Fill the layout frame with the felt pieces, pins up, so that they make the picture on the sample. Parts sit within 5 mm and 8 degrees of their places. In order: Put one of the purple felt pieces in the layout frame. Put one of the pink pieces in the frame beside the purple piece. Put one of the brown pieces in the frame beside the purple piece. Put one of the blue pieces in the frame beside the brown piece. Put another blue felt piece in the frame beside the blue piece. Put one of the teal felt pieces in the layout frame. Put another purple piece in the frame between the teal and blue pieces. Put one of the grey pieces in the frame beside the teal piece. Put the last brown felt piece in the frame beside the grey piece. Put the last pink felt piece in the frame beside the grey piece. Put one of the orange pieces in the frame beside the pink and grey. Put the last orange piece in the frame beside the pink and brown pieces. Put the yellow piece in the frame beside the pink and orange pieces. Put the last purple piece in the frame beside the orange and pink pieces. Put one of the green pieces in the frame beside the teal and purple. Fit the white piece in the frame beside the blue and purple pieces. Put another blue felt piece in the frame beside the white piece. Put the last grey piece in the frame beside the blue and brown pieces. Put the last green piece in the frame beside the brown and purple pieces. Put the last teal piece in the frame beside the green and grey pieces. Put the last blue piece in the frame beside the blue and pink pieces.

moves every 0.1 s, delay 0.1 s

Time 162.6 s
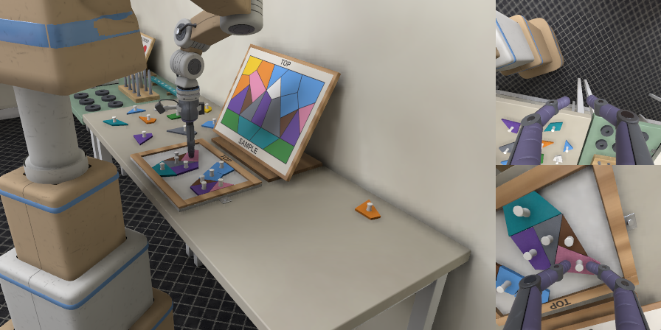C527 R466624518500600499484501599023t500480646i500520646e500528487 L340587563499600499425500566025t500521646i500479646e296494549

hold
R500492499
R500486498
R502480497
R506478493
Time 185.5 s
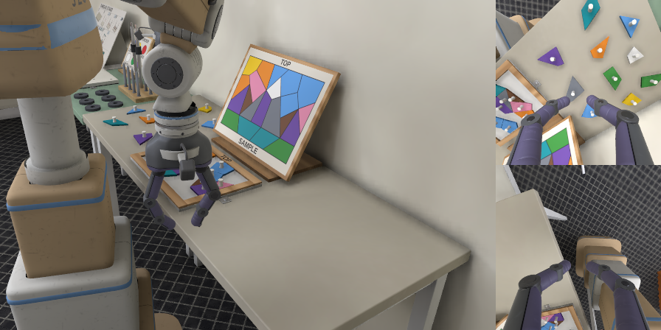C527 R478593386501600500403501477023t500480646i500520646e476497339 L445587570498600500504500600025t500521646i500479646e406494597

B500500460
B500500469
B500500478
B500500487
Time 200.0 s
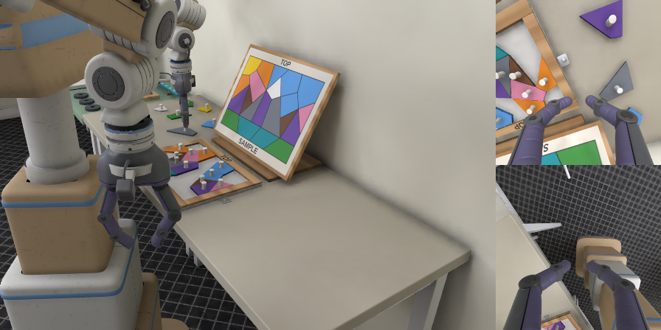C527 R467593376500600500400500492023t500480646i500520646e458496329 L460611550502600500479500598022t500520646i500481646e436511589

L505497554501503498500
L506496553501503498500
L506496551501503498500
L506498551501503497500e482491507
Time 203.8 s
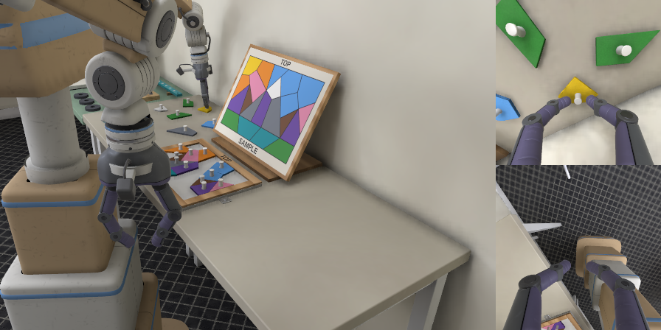C527 R467593376500600500400500492023t500480646i500520646e458496330 L468623620511599500494500600022t500520646i500481646e428517592

hold
L499499499
hold
hold
Lt500494500i500505500
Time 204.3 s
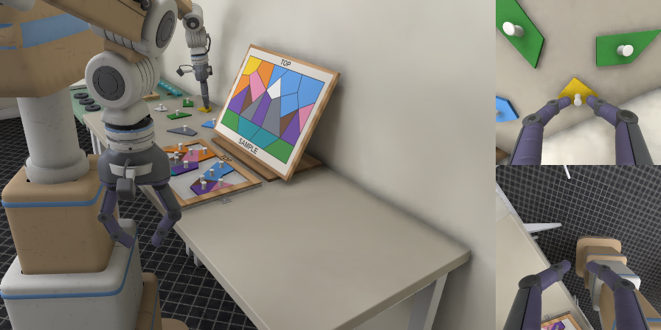C527 R467593376500600500400500492023t500480646i500520646e458496330 L468624620511599500494500600022t500520646i500481646e428517591

hold
Lt500494500i500505500
Lt500494500i500505500
Lt500494500i500505500
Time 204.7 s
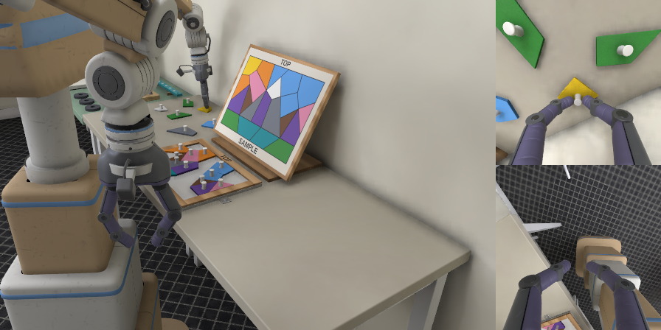C527 R467593376500600500400500492023t500480646i500520646e458496330 L468624620511599500494500600011t500514646i500486647e428517591

Lt500499499i500501499
Lt500497498i500506497
hold
Lt500496498
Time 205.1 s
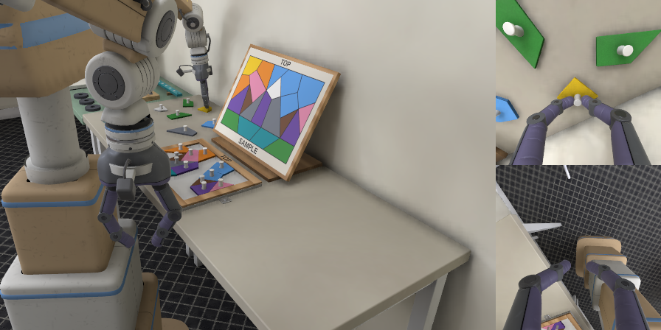C527 R467593376500600500400500492023t500480646i500520646e458496330 L468624620511599500494500600008t500512646i500487646e428517591

Lt500496499i500505499
hold
hold
hold
L499492499
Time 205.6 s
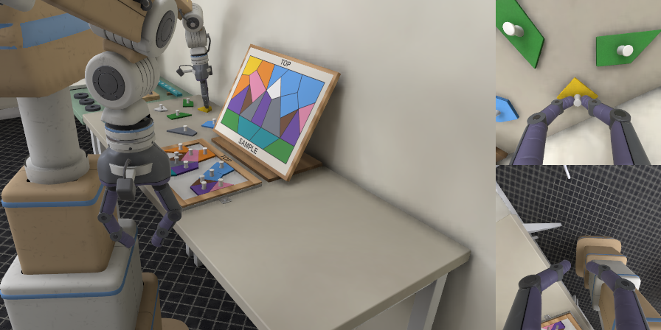C527 R467593376500600500400500492023t500480646i500520646e458496330 L468624620511599500494500600007t500511646i500487647e428517591

L499485499
L499479498500501500500
L498477495500503500500
L496481486500509500500
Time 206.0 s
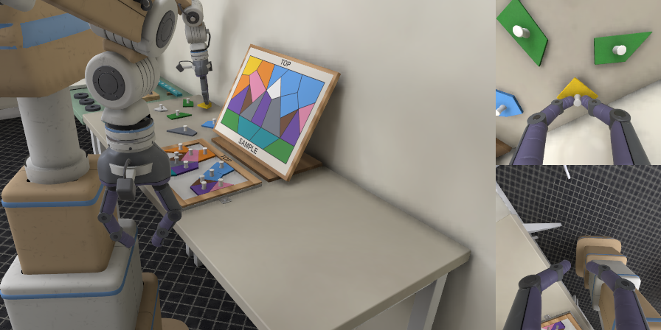C527 R467593376500600500400500492023t500480646i500520646e458496330 L468619620511599500494500600007t500511646i500487647e426513593

L495487476500516500500e490485506
L494493469500519500500
L495496467500519500500
L496496467499519500500
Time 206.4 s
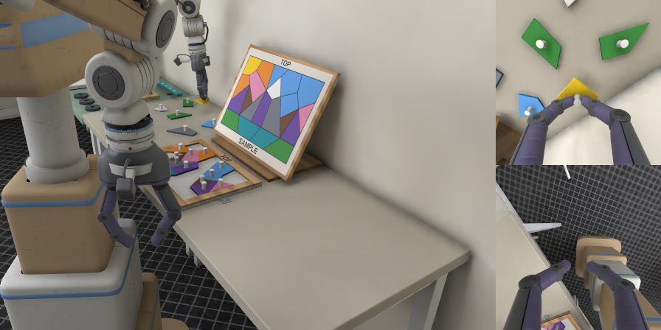C527 R467593376500600500400500492023t500480646i500520646e458496330 L466614611511599499514500599007t500511646i500487647e420507596

L497496468499519500500
L497496468500519500500
L497496468500519500500
L498497467499519500500
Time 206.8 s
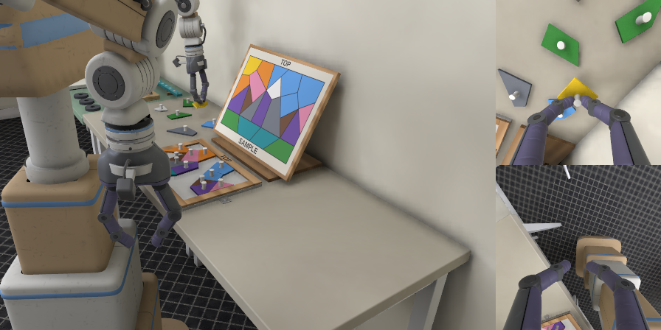C527 R467593376500600500400500492023t500480646i500520646e458496330 L465613598510599496541500591007t500511646i500487647e418505597

L498498467499520500500
L497498467500519500500
L497497466500519500500
L498498466499519500500e513499497
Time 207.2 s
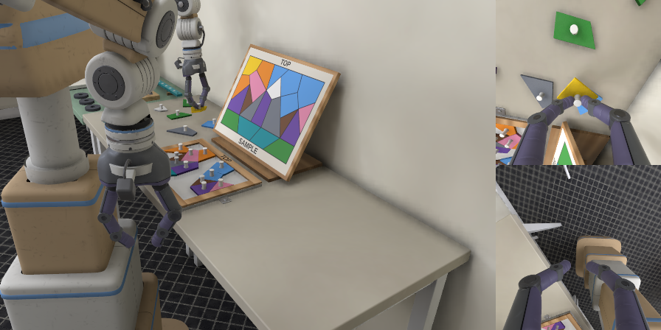C527 R467593376500600500400500492023t500480646i500520646e458496330 L464612584509599493565500576007t500511646i500487646e419505597

L498500466499519500500
L499498468500519500500
L500497469500519501500
L500498469500519501500
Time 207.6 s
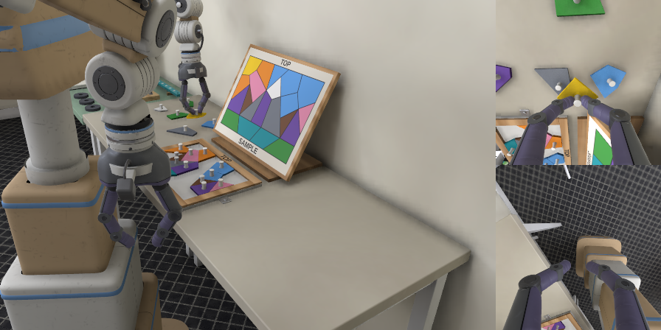C527 R467593376501600500400501492023t500480646i500520646e458497329 L464612570506599491584500555007t500511646i500488646e424505595

L499499469500519500500
L500498469499519500500
L500498468499519500500
L500498467500519500500
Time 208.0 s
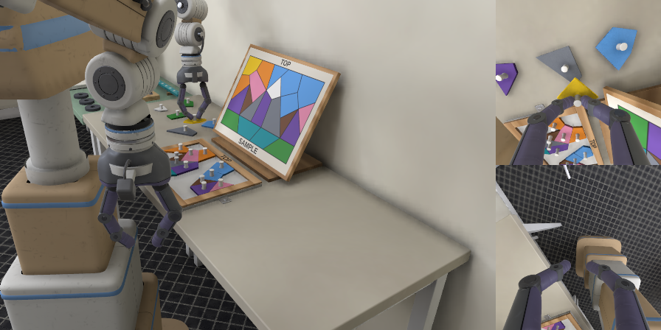C527 R467593376500600500400500492023t500480646i500520646e458497329 L464612557503599489596500529007t500511646i500488646e432506592

L500499467500519500500
L502499468500520500500
L503500470500519500500
L504500472500517500500
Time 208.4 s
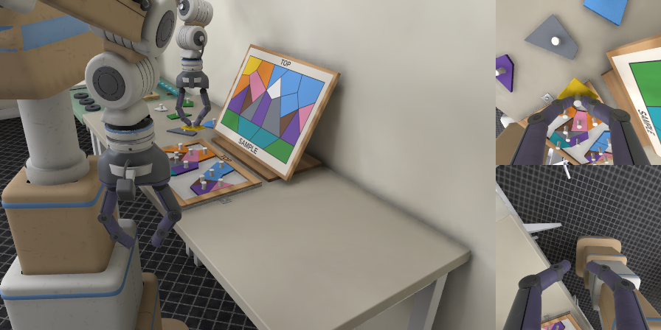C527 R467593376500600500400500492023t500480646i500520646e458497329 L465612543500599489600501501007t500511646i500488646e442508586

L505501475499515500500e523501480
L503503482499511500500
L502505489500506499500
L500506495
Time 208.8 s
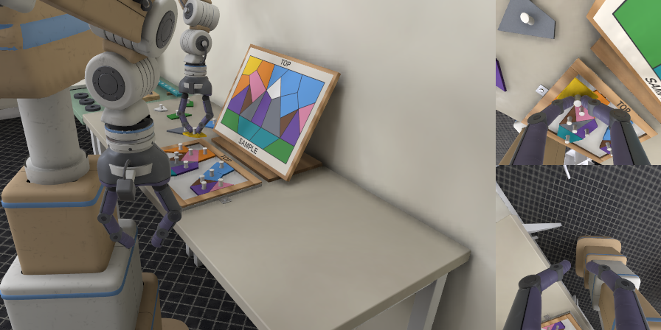C527 R467593375500600500400500492023t500480646i500520646e458496330 L467613533497599489598501479007t500511646i500488646e451509579

L499506500500501500500
L499505501
L500504500
L500502500
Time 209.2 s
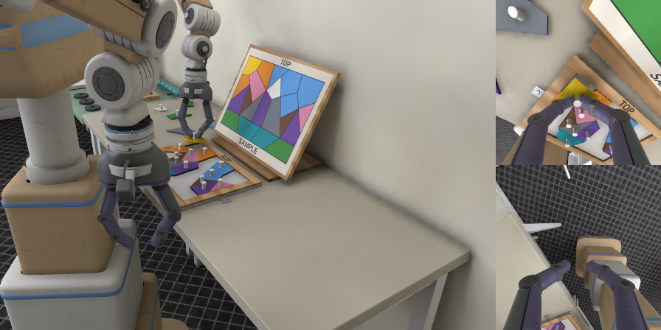C527 R467593375500600500400500492023t500480646i500520646e458497329 L467616532497599489597501476007t500511646i500488646e452511577

hold
hold
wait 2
L498499501
hold
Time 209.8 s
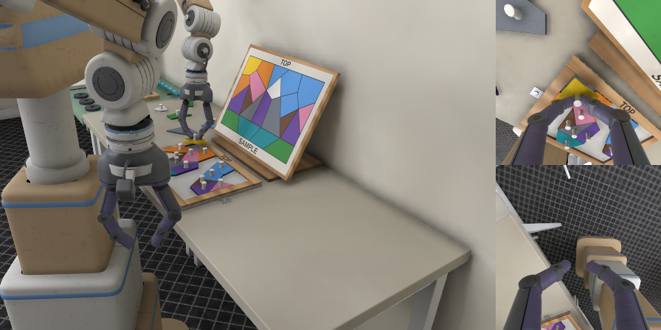C527 R467593375500600500400500492023t500480646i500520646e458497329 L467617532497599489597500476007t500511646i500488646e452512577

hold
hold
L500502501
L500504500
L499505500
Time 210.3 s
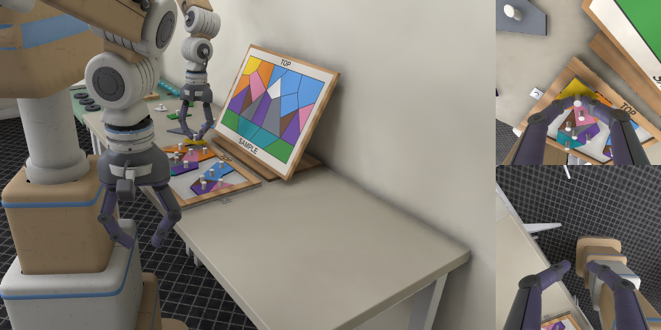C527 R467593375500600500400500492023t500480646i500520646e458497330 L467618532497599489597500477007t500511646i500488646e452512577

L499504500
L499504500
L499503500
L500502500
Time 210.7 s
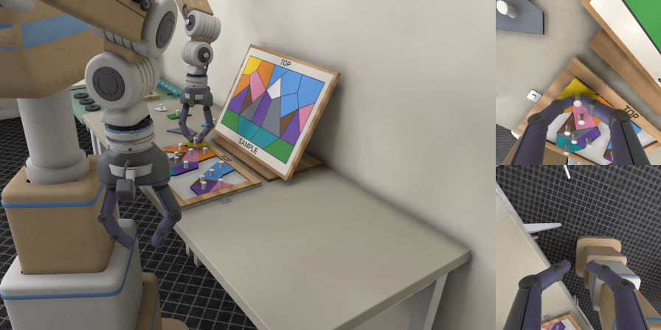C527 R467593375500600500400500492023t500480646i500520646e458497330 L467620532497599489597501476007t500511646i500488646e453514576

hold
hold
L499499500
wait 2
L499499500
L499500499
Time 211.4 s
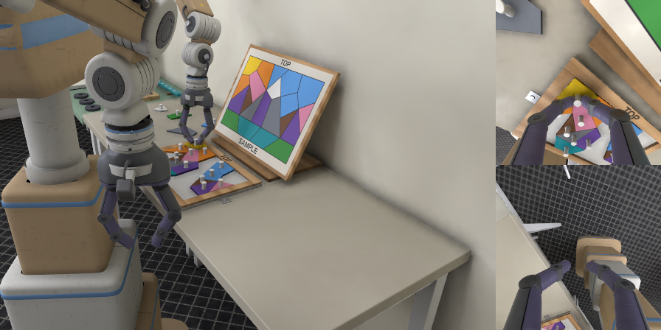C527 R467593375500600500400500492023t500480646i500520646e458497330 L468621532497599489597500476007t500511646i500488646e453514576

hold
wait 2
L499500501
L499501501
L499502500500499500500
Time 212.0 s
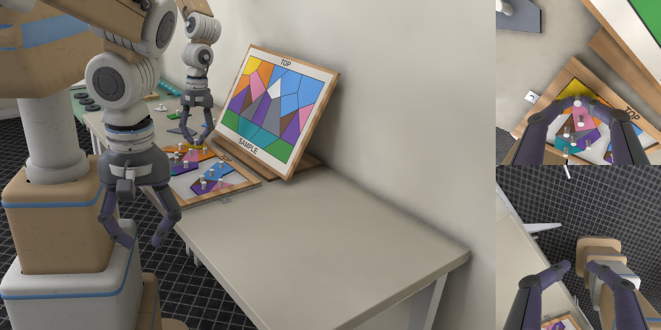C527 R467593375500600500400500492023t500480646i500520646e458497330 L468621532497599489597500476007t500511646i500488646e453514575

hold
L499500500
hold
hold
hold
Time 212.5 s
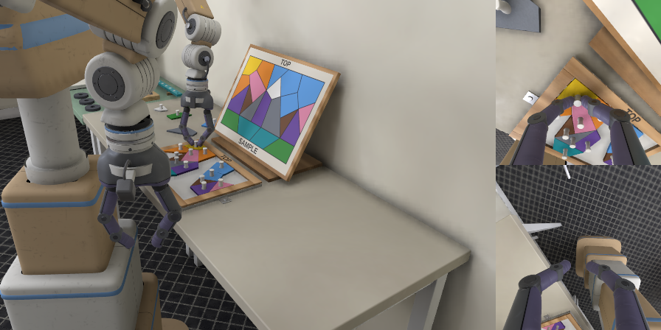C527 R467593375500600500400500492023t500480646i500520646e458497330 L468622531497599489597501477007t500511646i500488646e453515575

hold
Lt500499499i500503499
Lt500501500i500501500
Lt500502500i500498500
L499499500t500504500i500495500
Lt500508500i500492500
Li500495500
Lt500504500
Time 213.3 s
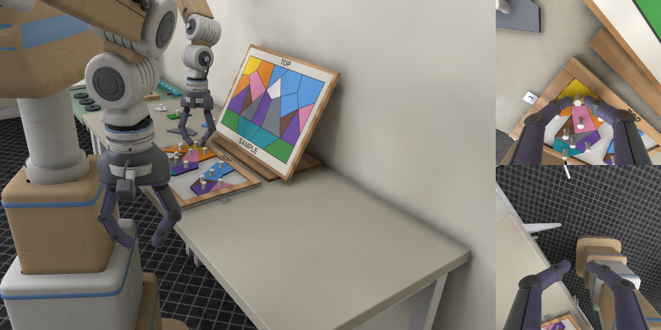C527 R467593375500600500400500492023t500480646i500520646e458497330 L468622531497599489597501477019t500518646i500482647e453515575

hold
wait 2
L499493500
L498487499
L497481500
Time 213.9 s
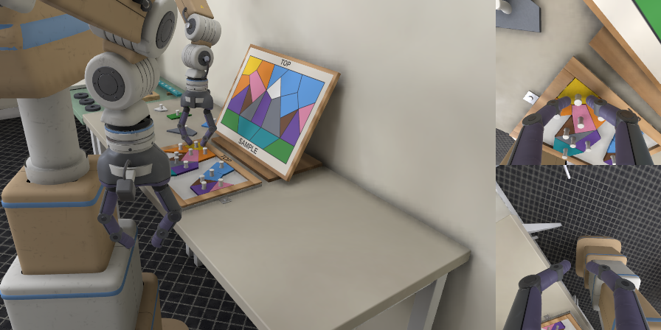C527 R467593375500600500400500492023t500480646i500520646e458497330 L468621531497599489597501477023t500520646i500481647e453515575

L493478503
L480480510502499499500
L466484517503498499500
L458488523503498499500e469498525
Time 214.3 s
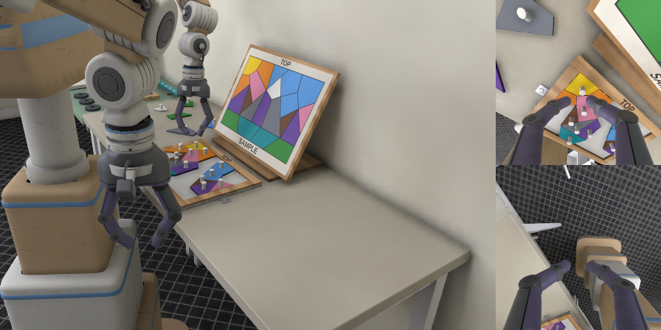C527 R467593375500600500400500492023t500480646i500520646e458497330 L464613533498599490598500478023t500520646i500481647e450510580

L455492526504498500500
L451497526504497500500e460504523
L451501523504497499500
L452505521504497500500
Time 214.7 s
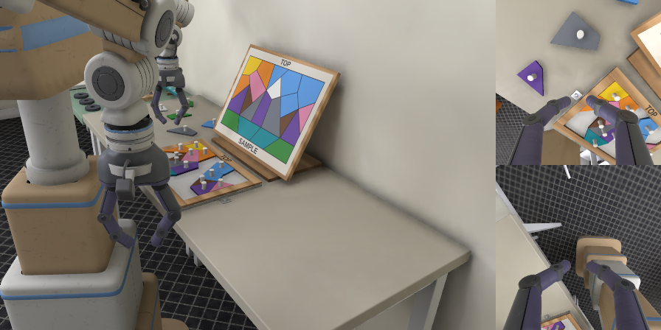C527 R467593376501600500400501492023t500480646i500520646e458497329 L445610543499600495598500482023t500520646i500481647e434510590

L458506518504498500500
L468508515e466504509
L477510511502499499500
L489512507
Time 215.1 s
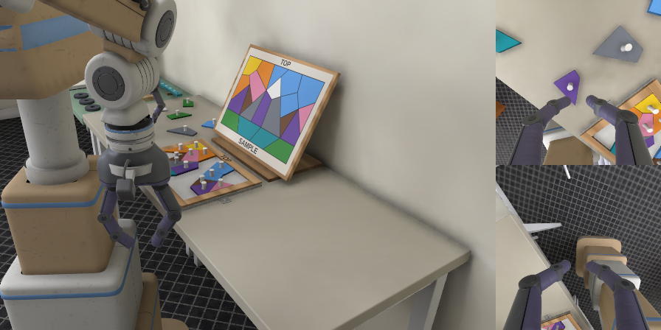C527 R467593376500600500400500492023t500480646i500520646e458497329 L428613551500600500599500484023t500520646i500481647e418511596

L497512503
L500510500
L500507499
L499505499
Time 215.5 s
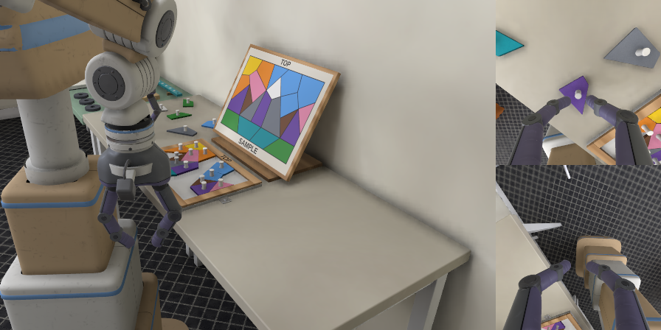C527 R467593376500600500400500492023t500480646i500520646e458497330 L425618553500600501599500485023t500520646i500481647e416513596

L498503500
L499501500
hold
hold
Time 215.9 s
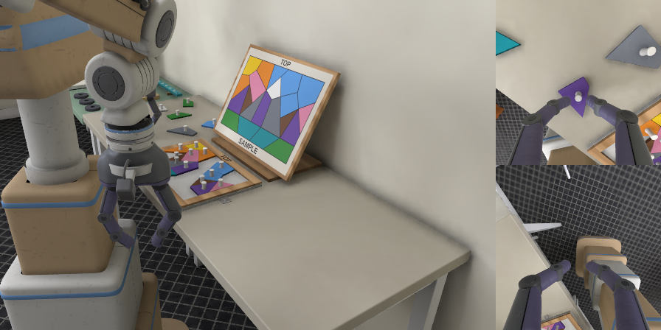C527 R467593376500600500400500492023t500480646i500520646e458497330 L425620553500600501599500485023t500520646i500481647e416514596

hold
L499502500
L499504500
L500505500
L500505500
L499504500
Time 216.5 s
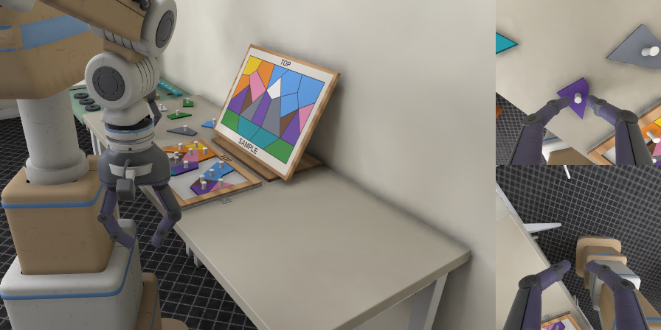C527 R467593376500600500400500492023t500480646i500520646e458497330 L426622553501600501599500485023t500520646i500481647e417515595

L499503500
hold
L499500499
hold
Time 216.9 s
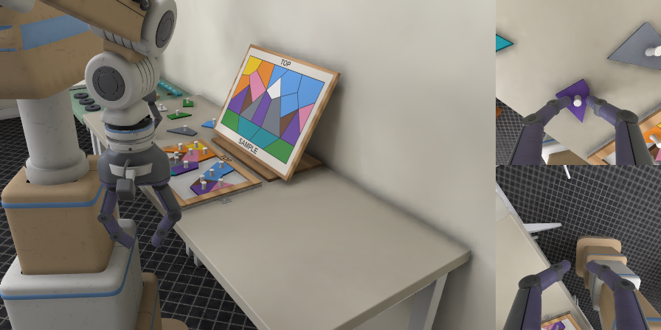C527 R467593376500600500400500492023t500480646i500520646e458497330 L426624553501600501599500485023t500520646i500481647e418516595

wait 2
Lt500494500i500505500
hold
Lt500494500i500505500
Lt500494500i500505500
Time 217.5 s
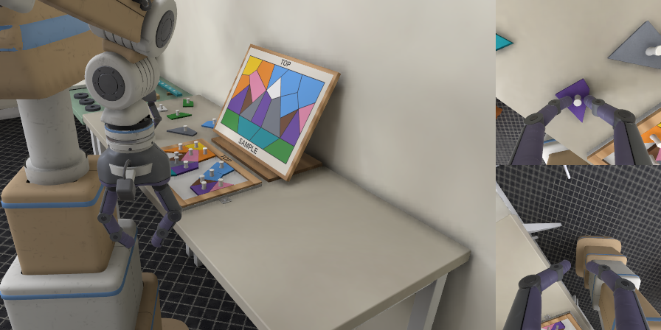C527 R467593376500600500400500492023t500480646i500520646e458497330 L426624553501600501599500485015t500516646i500484647e418516595

Lt500495500i500505500
Lt500499499i500502499
Lt500497498i500506497
hold
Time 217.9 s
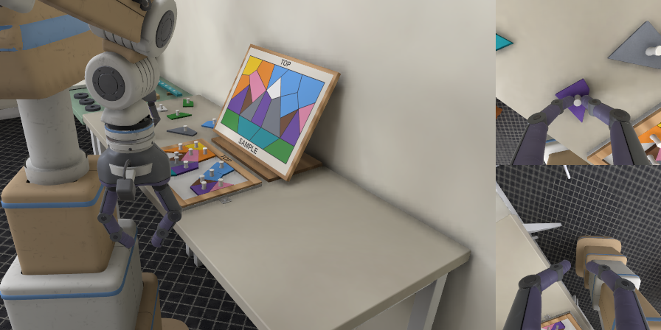C527 R467593376500600500400500492023t500480646i500520646e458497330 L426624553501600501599500485009t500512647i500486647e418516595

L499499500t500495498
Li500505499
Lt500496499
hold
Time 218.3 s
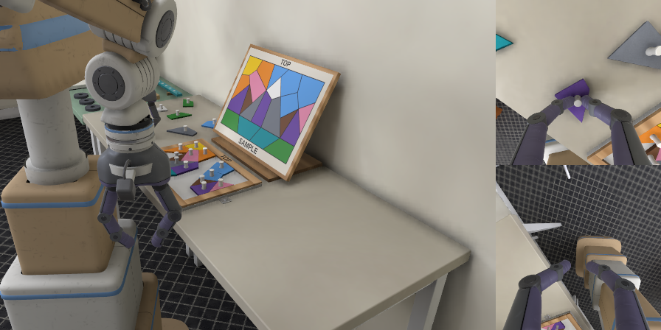C527 R467593376500600500400500492023t500480646i500520646e458497330 L426624553501600501599500485007t500512646i500487646e418516595

hold
L499493500
L499486499
L500480499500499500500
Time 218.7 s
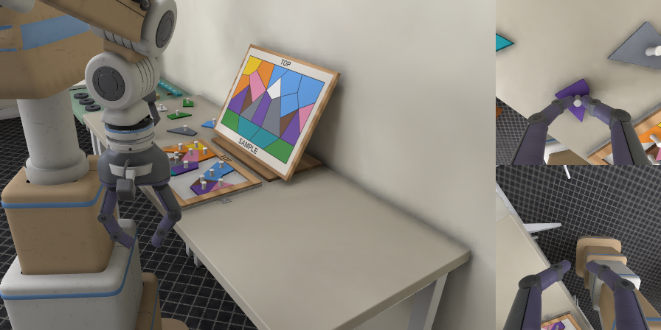C527 R467593376500600500400500492023t500480646i500520646e458497330 L425623553500600501599500485008t500511646i500487647e417516595

L501477498500496500500
L504482493500490500500
L506489489500484500500
L507493486500481501500
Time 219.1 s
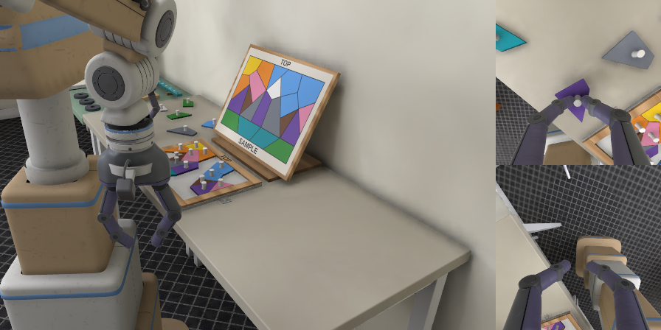C527 R467593376500600500400500492023t500480646i500520646e458497330 L427615552501600501600499492007t500511646i500487647e416512596

L507494486500481501500
L507495486500481500500
L507496487501480500500
L508497487501480500500
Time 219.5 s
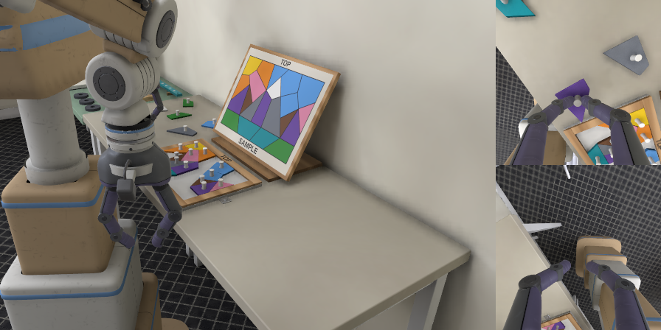C527 R467593376500600500400500492023t500480646i500520646e458497330 L430613546500600501598500520007t500511646i500487647e424515594

L508498487500480500500e524503488
L508498488500480500500
L507498489500481500500
L506499488500481500500
